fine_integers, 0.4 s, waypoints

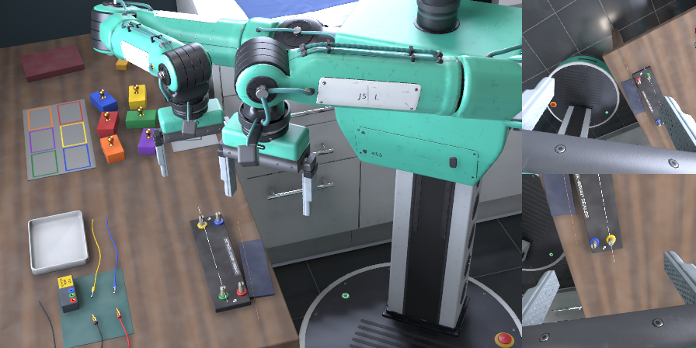R 328 -367 192, 1 0 -100, 62 -79 1, 110. L 567 -109 382, 0 0 -100, 0 -100 0, 110. Camera 1420 292 1194, -70 -34 -63, -40 92 -5
32805,-36711,19212,29658,10232,82,10994,56726,-10910,38227,-31401,-27,34,11000

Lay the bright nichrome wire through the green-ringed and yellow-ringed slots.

32284,-37173,20148,29669,10227,-12,10994,56788,-10937,38193,-31408,-24,16,11000
